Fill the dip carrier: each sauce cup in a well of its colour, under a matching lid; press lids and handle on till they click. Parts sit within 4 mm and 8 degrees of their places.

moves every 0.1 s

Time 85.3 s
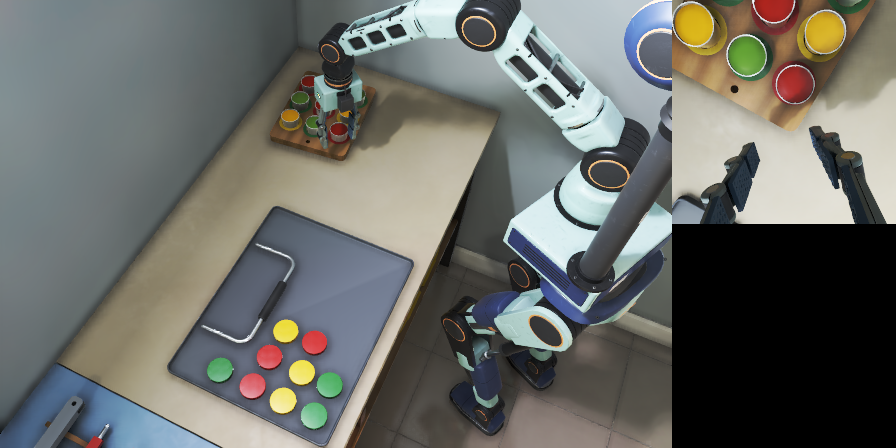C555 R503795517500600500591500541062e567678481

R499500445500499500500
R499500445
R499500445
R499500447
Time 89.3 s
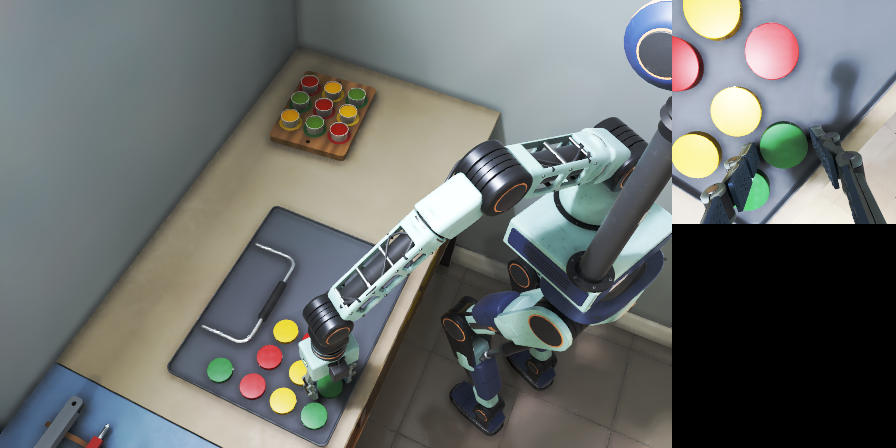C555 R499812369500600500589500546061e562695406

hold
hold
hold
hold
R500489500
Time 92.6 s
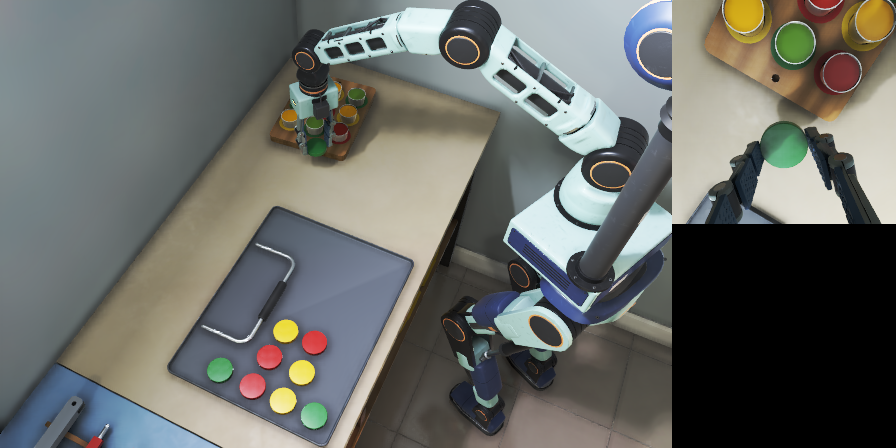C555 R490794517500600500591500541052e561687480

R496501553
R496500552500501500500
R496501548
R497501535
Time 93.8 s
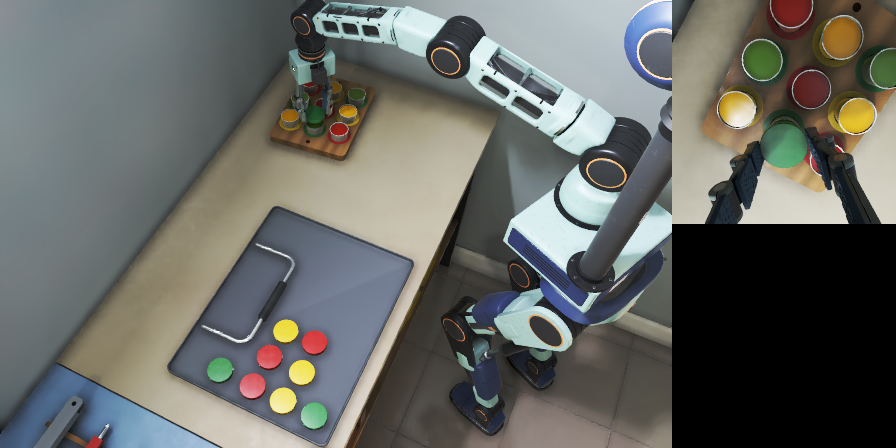C555 R488796543500600500591500541052e559707495

R500515500
R500514499
R500511500
R500508500500500500510
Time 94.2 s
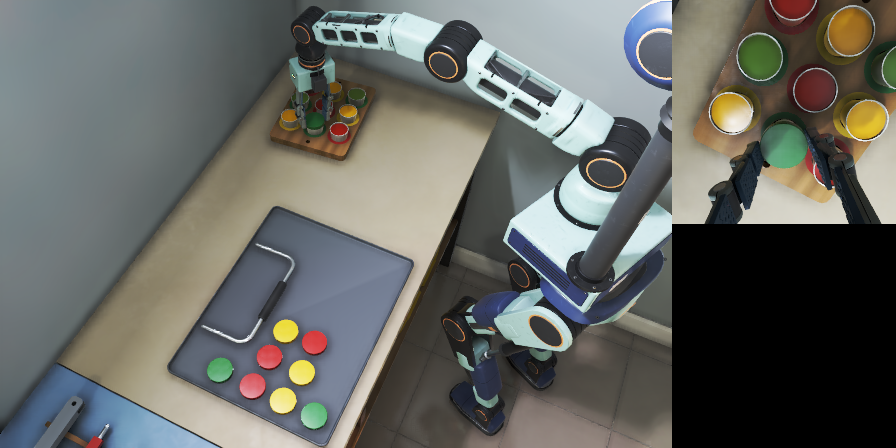C555 R488801543500600500591500541052e559710496

R500505500
hold
hold
hold
hold
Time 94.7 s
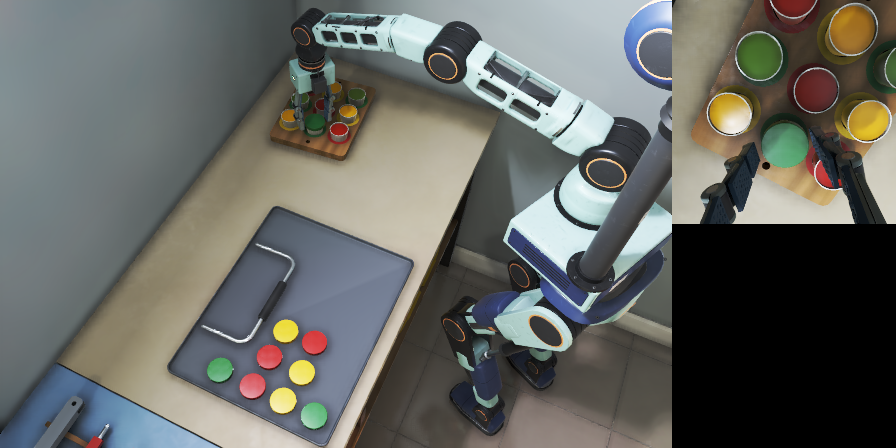C555 R488803543500600500591500541062e558711496

R500495500
R500491500
R500492500
hold
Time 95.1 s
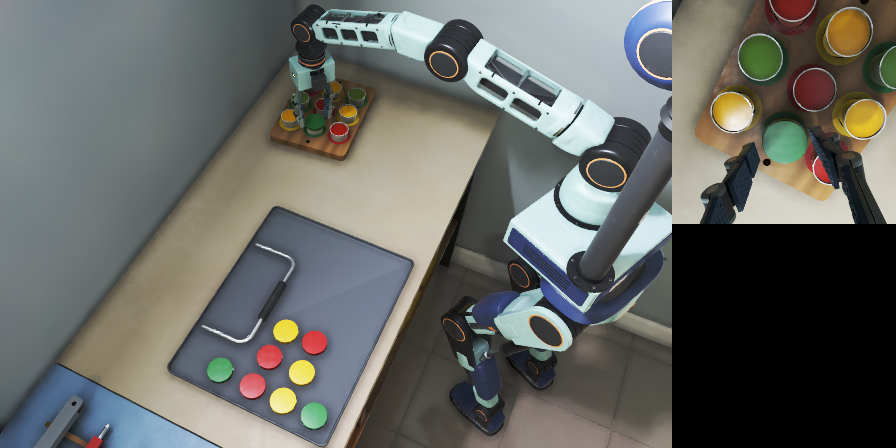C555 R488800543500600500591500541062e559709495

R500499500
R500499500500500500460
R500500500500500500460
R500500500500500500460
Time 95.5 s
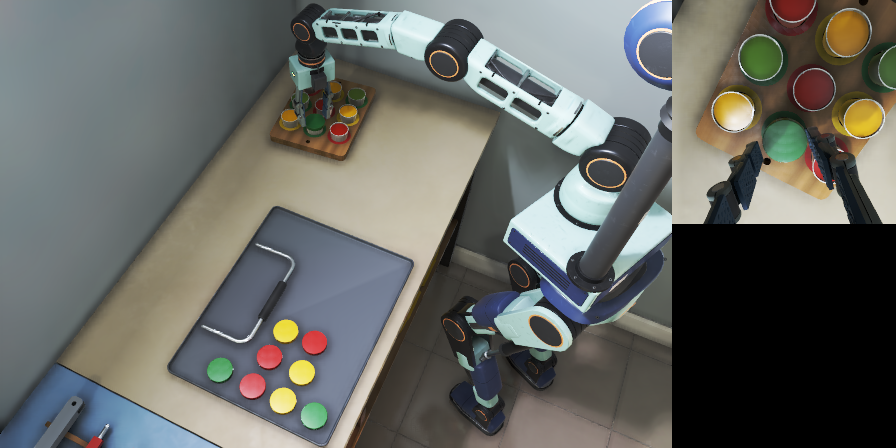C555 R488800543500600500591500541055e559709495

R500500500500500500460
R500500500500500500465
hold
hold
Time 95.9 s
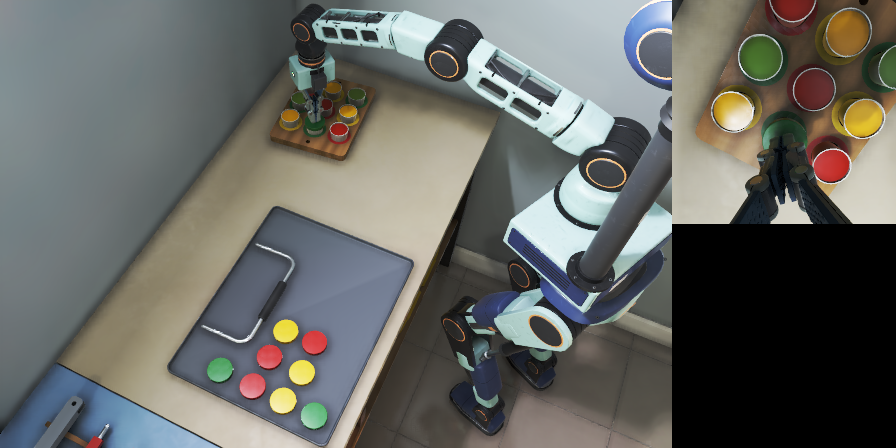C555 R488800543500600500591500541000e559709495

hold
R500501500
R500506500
R500511500
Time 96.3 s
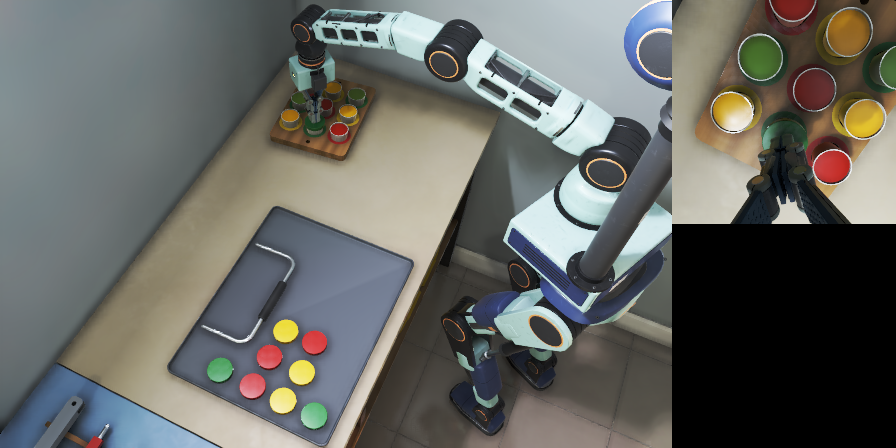C555 R488801543500600500591500541000e559710496

R500514500
R500516500
R501518500
R501518500
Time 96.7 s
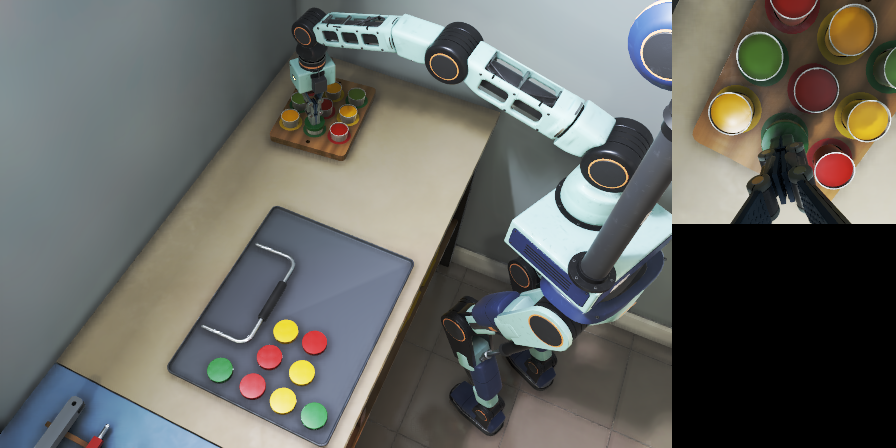C555 R488802543499600500591501541000e558711496

hold
R500519500
hold
hold
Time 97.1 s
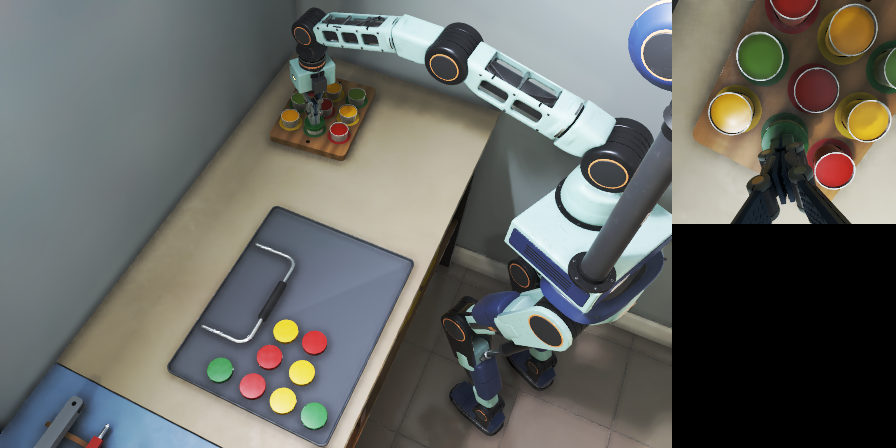C555 R488802543499600500591501541000e558711496

R501508500
R500497498500500499540
R499485486500499500540
R497475471500498500540
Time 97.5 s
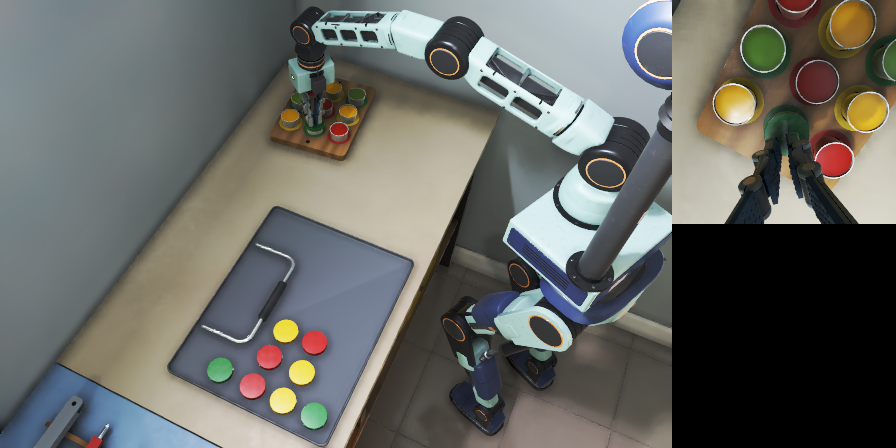C555 R488798539500600500591500541017e559707494

R495479458500496500540
R494493450500493500538
R494500449500489501500
R494500447500486501500
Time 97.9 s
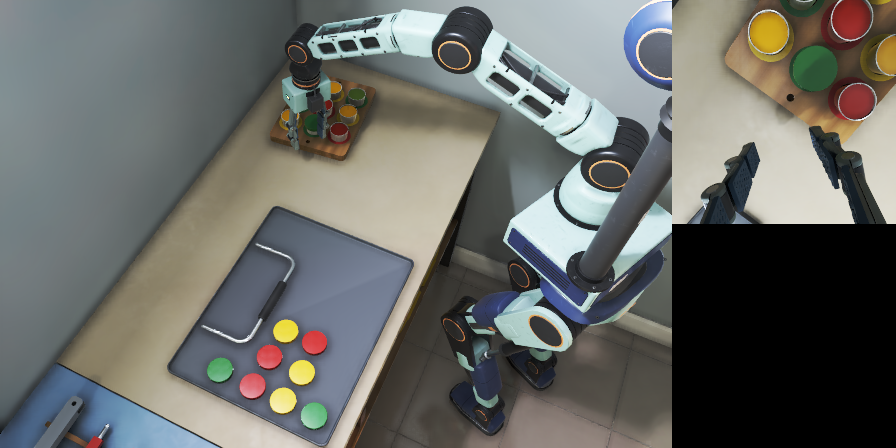C555 R485795520499600500586501551062e559693483

R494500449500485500500
R494500448500483500500
R494500448500482501500
R494499448500483501500
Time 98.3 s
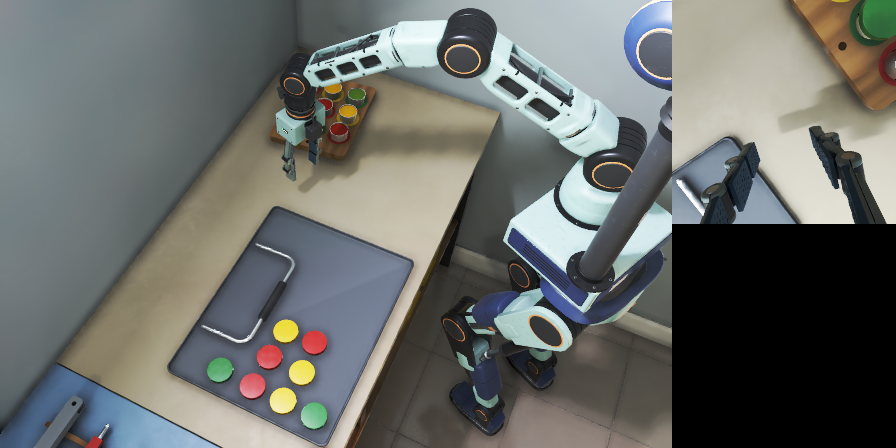C555 R482795497498600500571501571062e559686473

R494500450500483501500
R494500449500483501500
R494500448500482501500
R494500448500482501500
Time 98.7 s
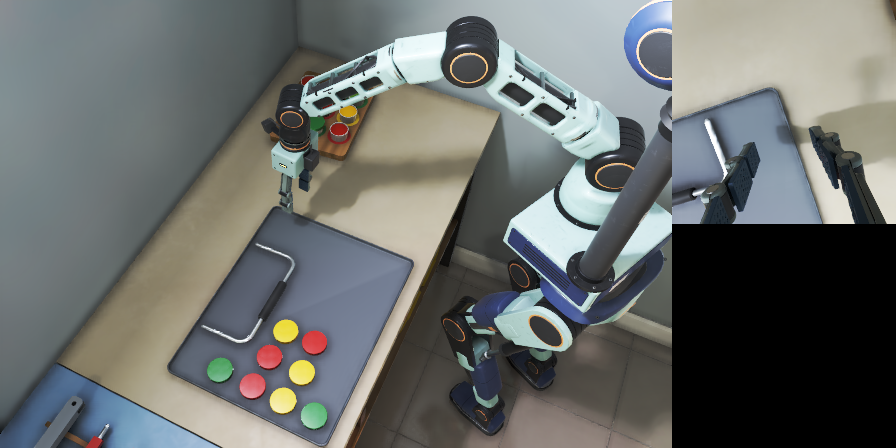C555 R479795471496600500546502589062e558683464

R494500448500483501500
R494500449500483501500
R494500449500482501500
R494501449500483501500
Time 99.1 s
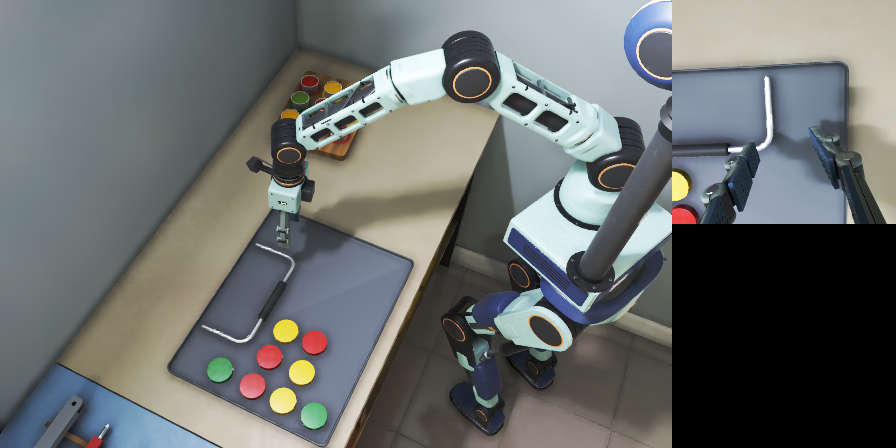C555 R476795449494600500521502598062e557683455

R494500449500483501500
R494500448501482501500
R494500448500482501500
R494501449500483501500
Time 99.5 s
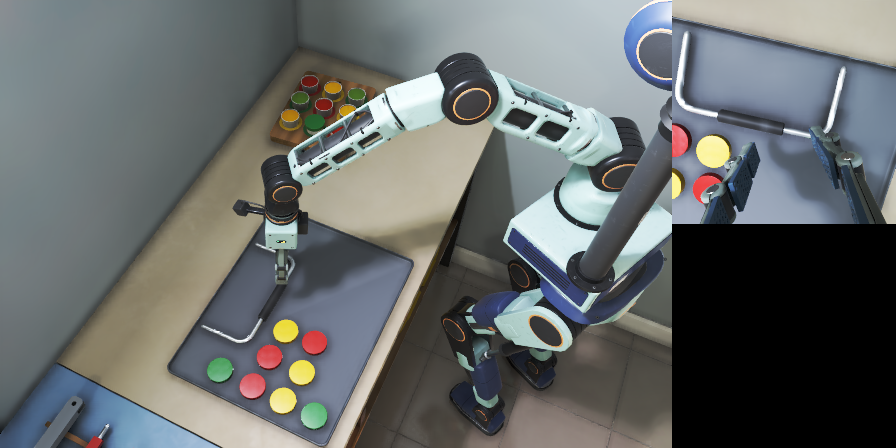C555 R473794426493600499494501600062e555687446

R494502449500484502500
R494504448500485502500
R494507448500487501500
R494510449500491501500
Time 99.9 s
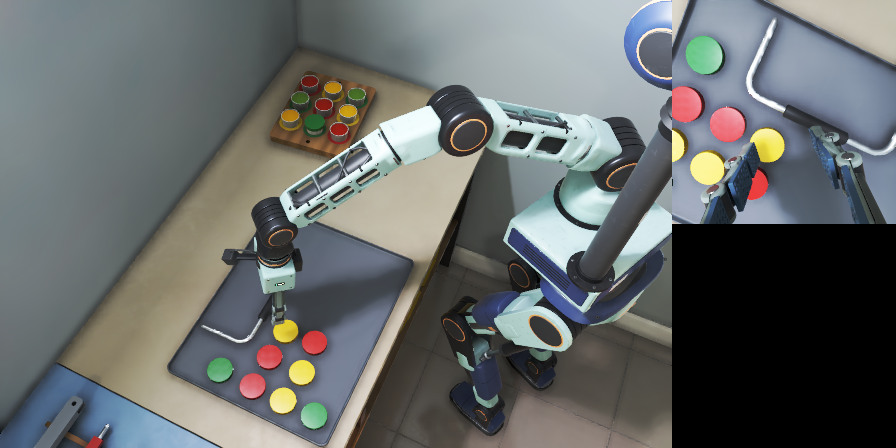C555 R470797403492600498473500596062e552694435

R495512453500495501500
R496513455500497500500
R496512466
R497508479499499501500
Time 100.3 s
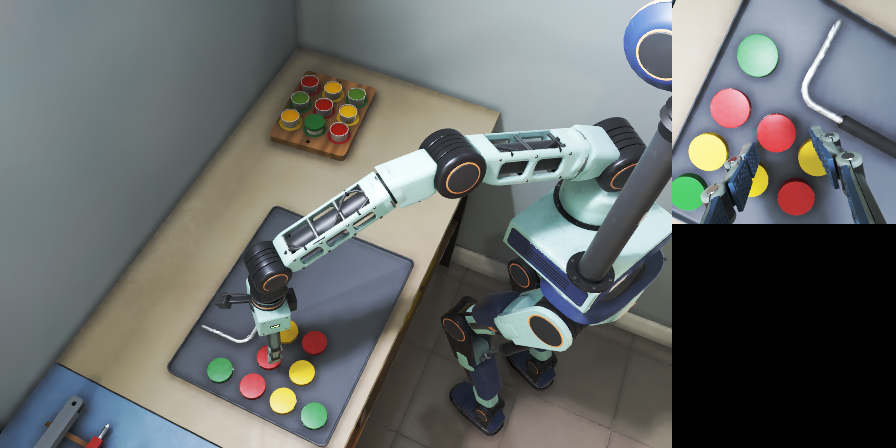C555 R468802386492600498469500595062e550707424

R498503490
hold
hold
hold
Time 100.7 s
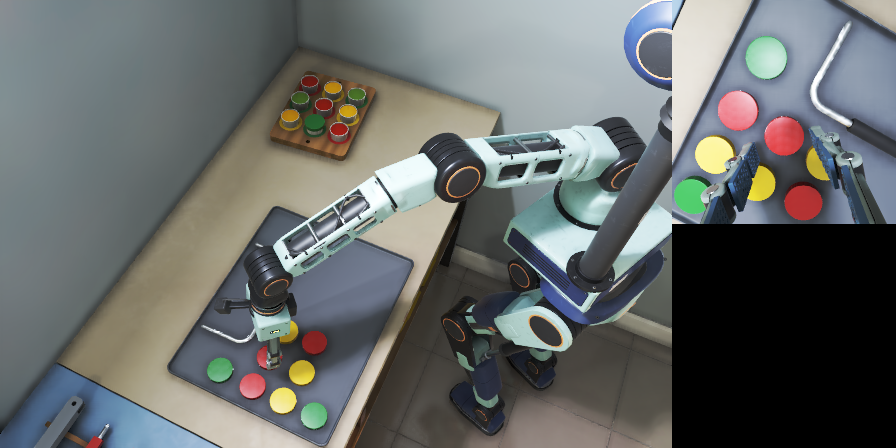C555 R467802385491600497469500595062e550709422

R499506500
R499513500
R499518500
R499518500
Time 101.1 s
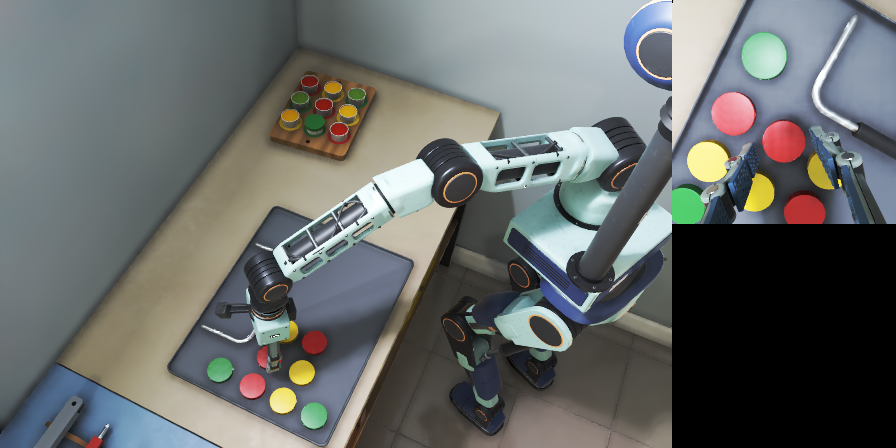C555 R467807385492600497469500595062e549712422

R499516500
R500512500
hold
R500501500
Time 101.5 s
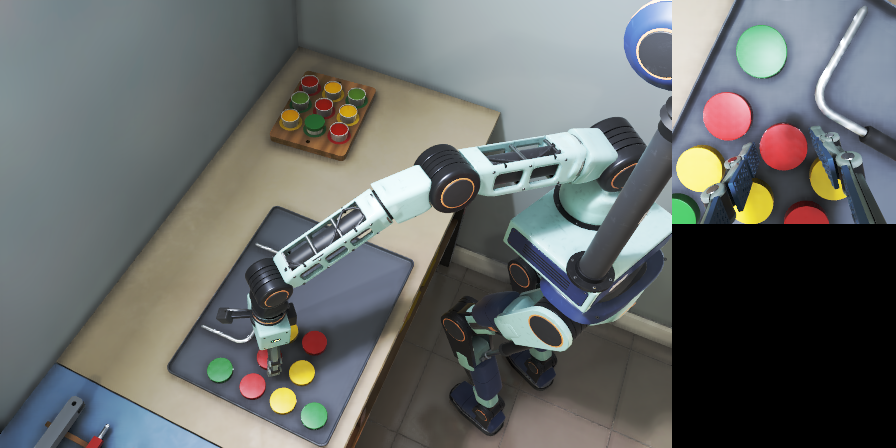C555 R467812385491600497469500595062e548715422

hold
R500500500500500500487
hold
hold
hold
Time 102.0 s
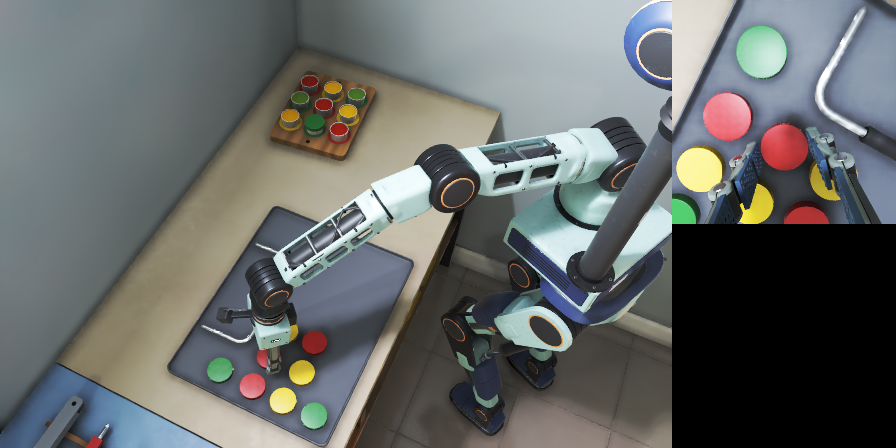C555 R467812385491600497469500595052e548715422

hold
hold
R500489500
R500476502
R501464510
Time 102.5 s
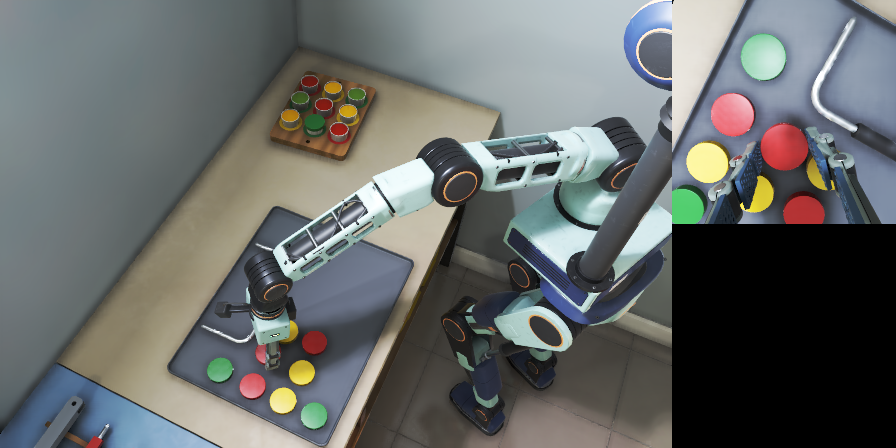C555 R467805386491600497469500595052e549712422

R503462521500501499500
R505469536500503499500
R507482548500505499500
R507493553500508499500
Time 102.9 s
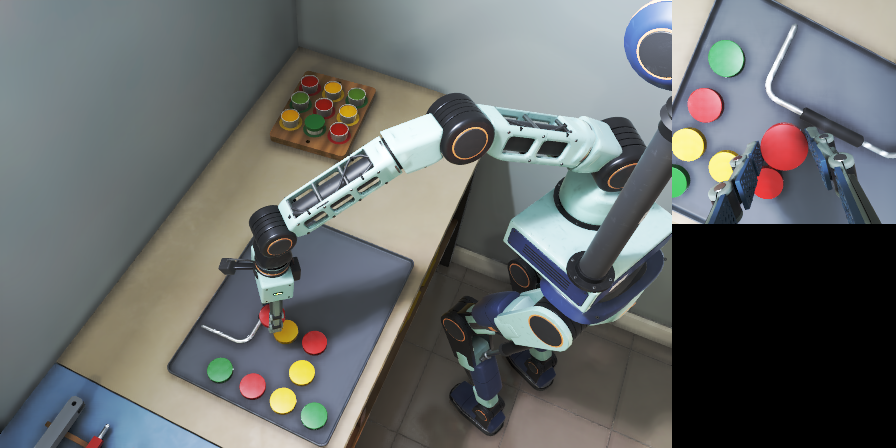C555 R469794400491600497473500596052e552695432

R507498553500511499500
R507500552501514500500
R508500553501516500500
R508500554500516500500
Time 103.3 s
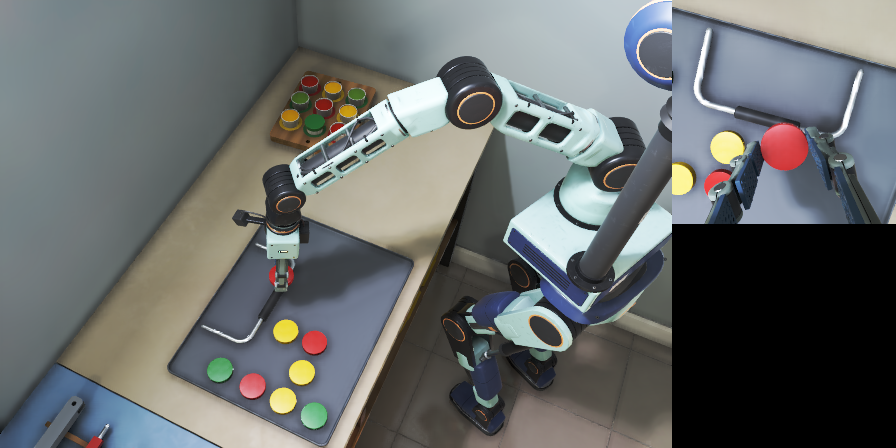C555 R473794426491600499496500600052e555686443

R507501554500516500500
R507501555500517499500
R507500552500516499500
R508500554501517500500
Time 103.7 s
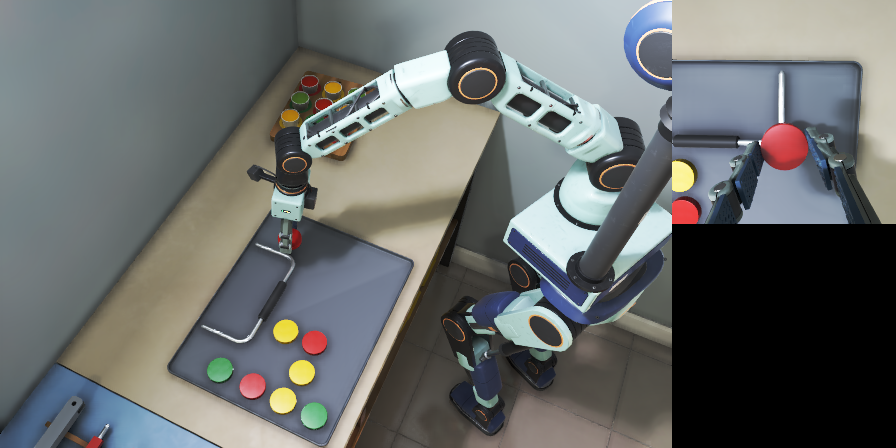C555 R476794447491600501518501598052e558681453

R508500554501517500500
R507500553501516500500
R507501553500516499500
R508501553500517500500
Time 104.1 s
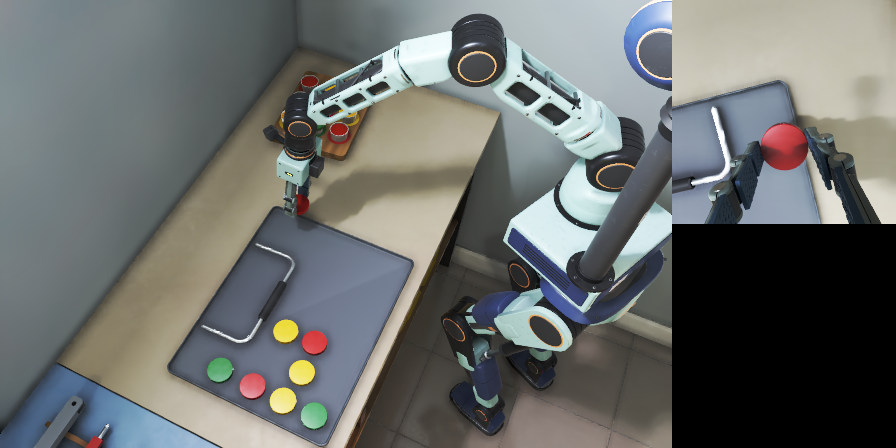C555 R481794473492600504545500589052e560680461

R508501553500517500500
R508500554501516500500
R507501554501516500500
R507501554500517500500
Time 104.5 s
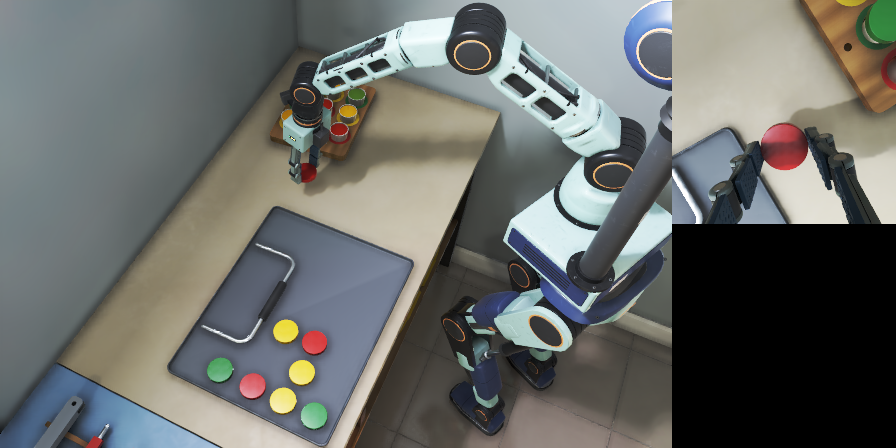C555 R484795497493600506566500575052e561681470

R507500553500516500500
R508500554501516500500
R508501554501517500500
R507500554501516500500
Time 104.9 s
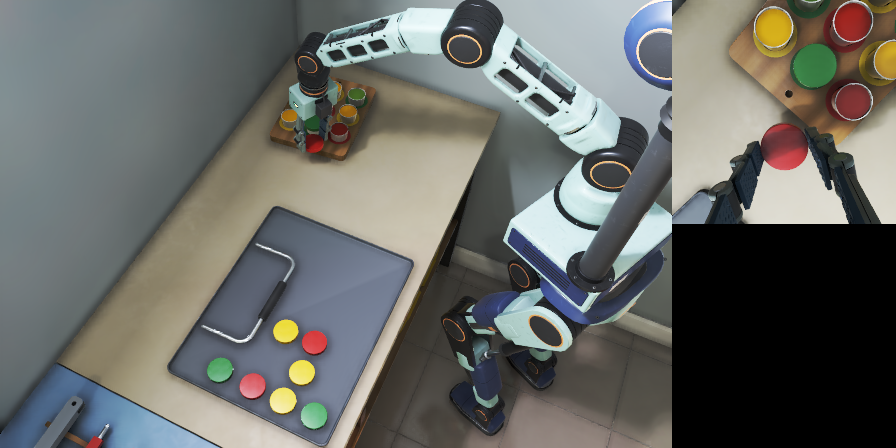C555 R488795520496600507583500556052e561685479

R507500553500514501500
R508501553500511501500
R508501555501508500500
R507501552501505500500
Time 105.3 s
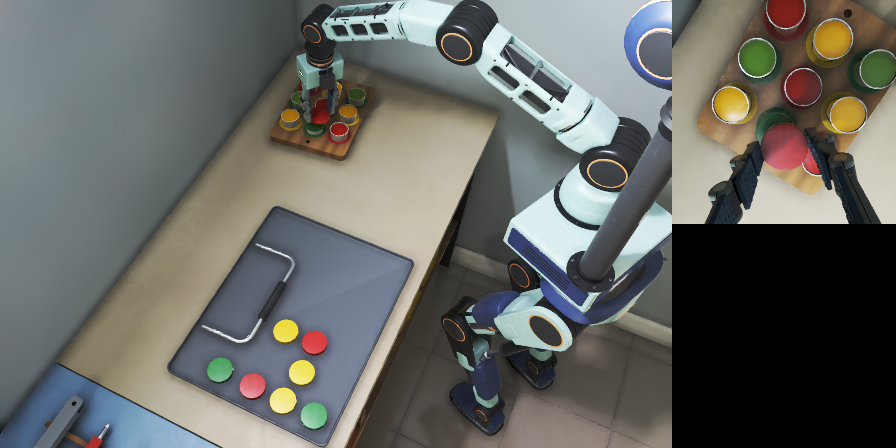C555 R491795541496600508590500543052e562694490

R506500548500503500500
R505500537
R504501524
R501500511
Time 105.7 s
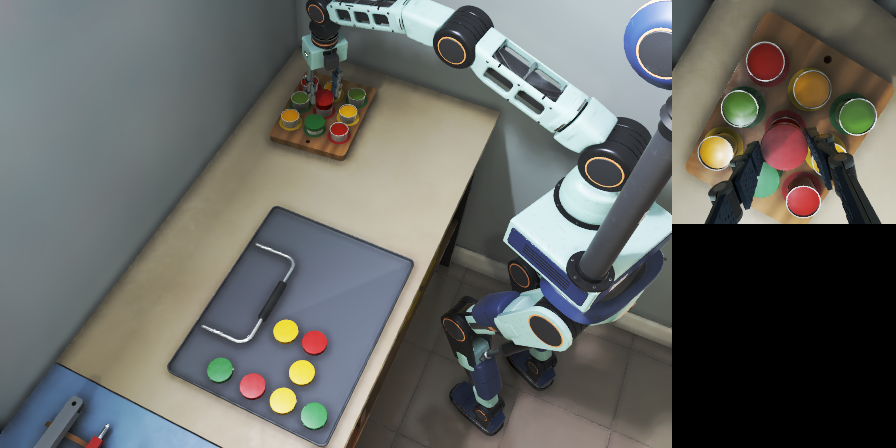C555 R494795558497600508591500541052e563704499

hold
hold
hold
hold
R500506500
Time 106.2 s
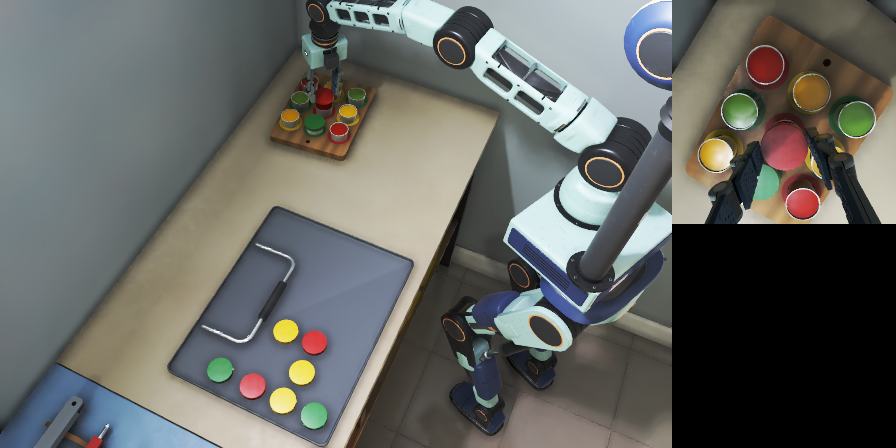C555 R494795559497600508591500541052e563705500

R500512500
R500515501
R500513501
R500511500
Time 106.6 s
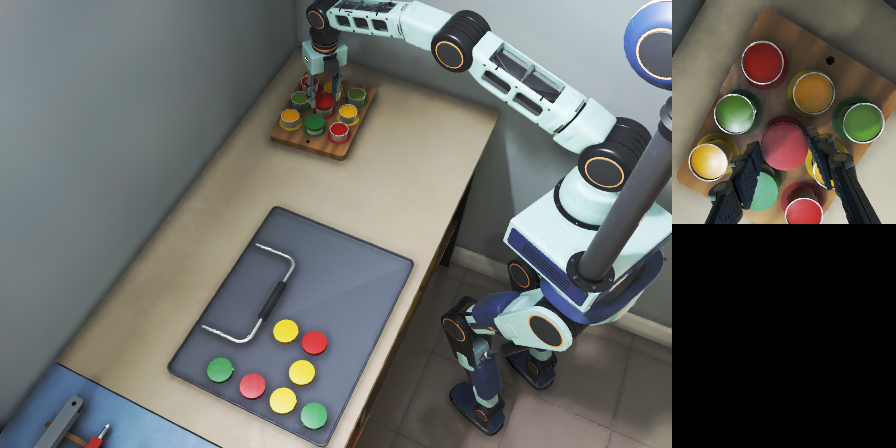C555 R494800559497600508591500541052e562708500

R500509499500500500510
R500505500
hold
hold
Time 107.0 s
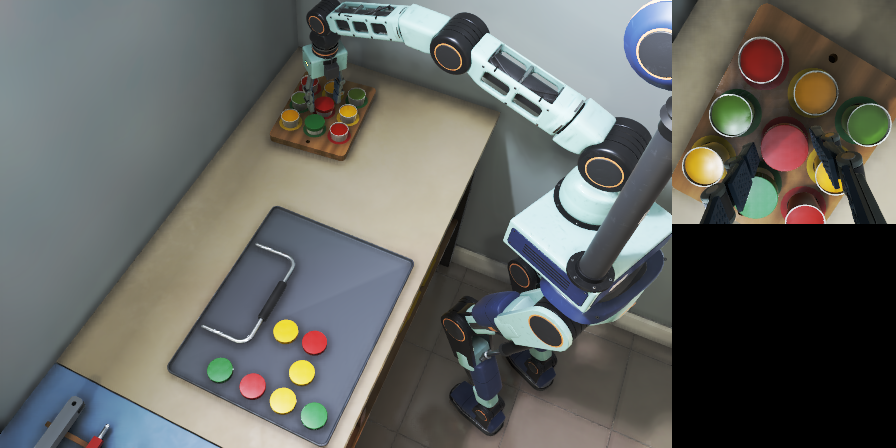C555 R494803559497600508591500541062e562709500

hold
hold
R500494500
R500490500
R498492504
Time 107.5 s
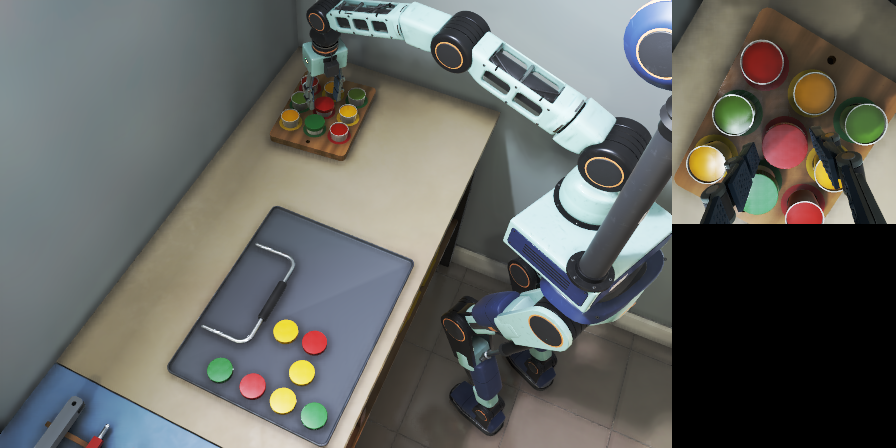C555 R494800559496600508591500541062e562708500

R496497507
hold
R499500501
hold
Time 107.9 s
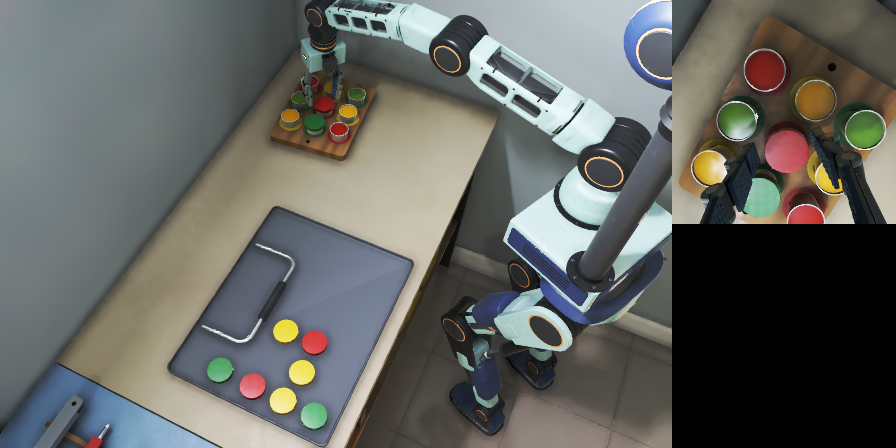C555 R493800561497600508591500541062e562711501

R500500500500500500460
R500500500500500500460
R500500500500500500460
R500500500500500500460
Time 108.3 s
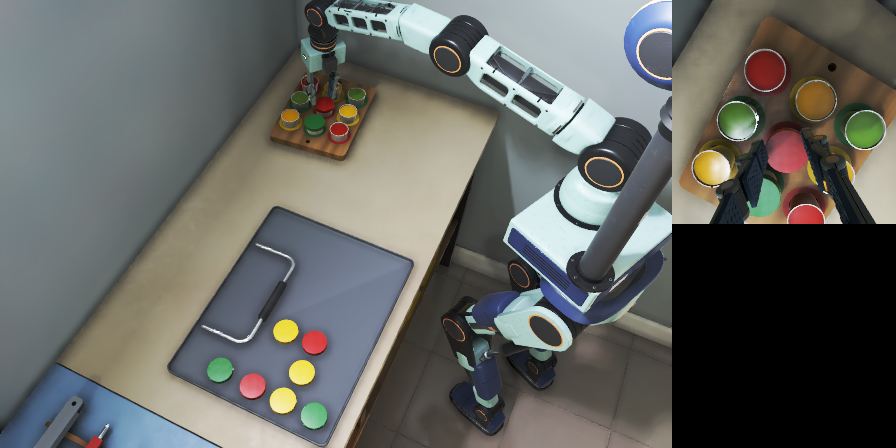C555 R493800561497600508591500541042e562712501

R500500500500500500465
hold
hold
hold
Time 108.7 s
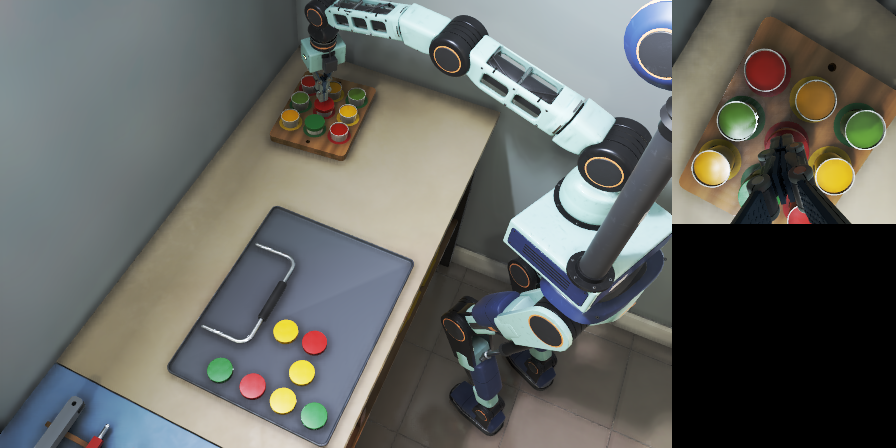C555 R493800561497600508591500541000e562711501

R500503500
R500509500
R500514500
R500515501
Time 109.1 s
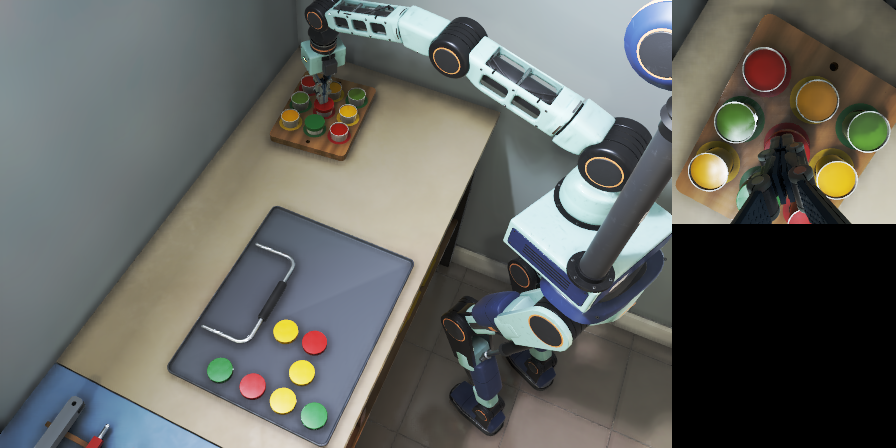C555 R493801561496600508591500541000e562713502

R500517500
R500519500
hold
R500519500
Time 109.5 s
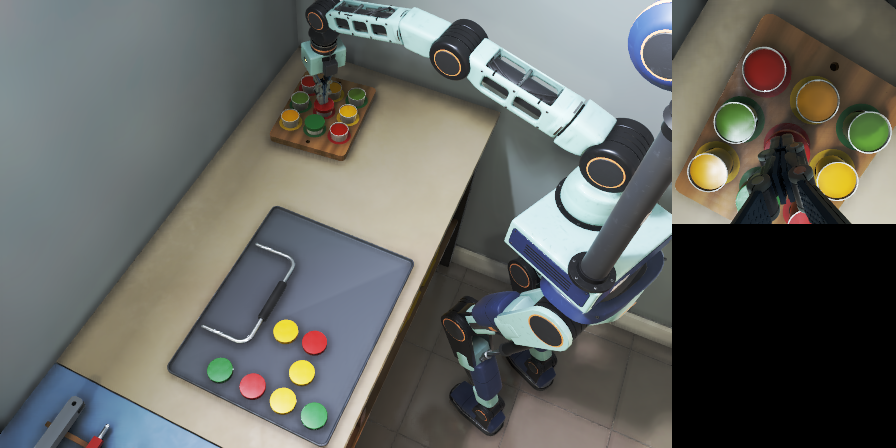C555 R493802561496600508591500541000e562714502

hold
hold
R500507500
R500496498500500500540
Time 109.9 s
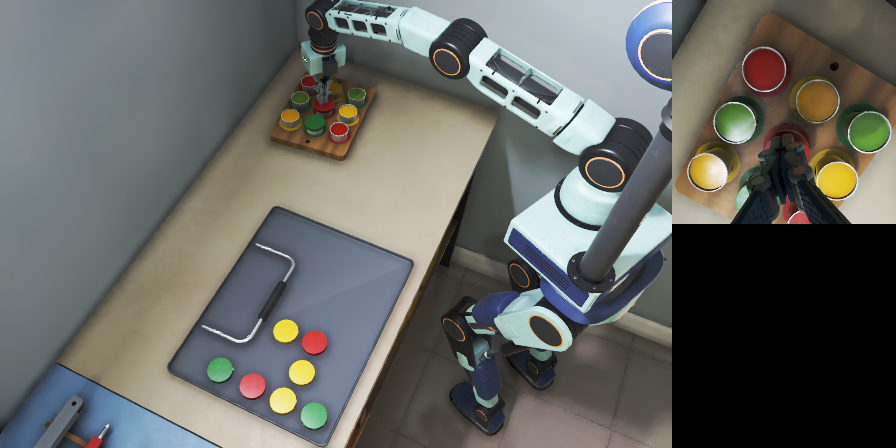C555 R493802561496600508591500541000e562714502

R499483486500500500540
R499474470500500500540
R498480457501501500540
R498493450501501500535
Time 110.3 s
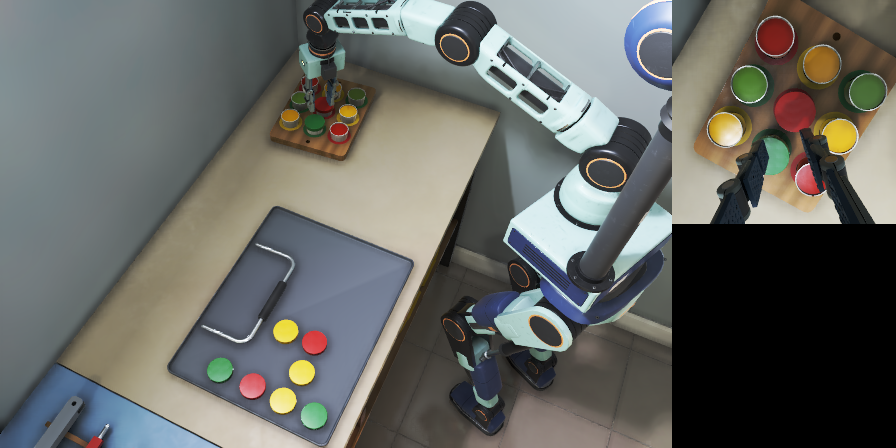C555 R492794546496600509592500540048e562698494

R498499447501501500500
R499500447501502500500
R499500447502502500500
R498500447502502500500
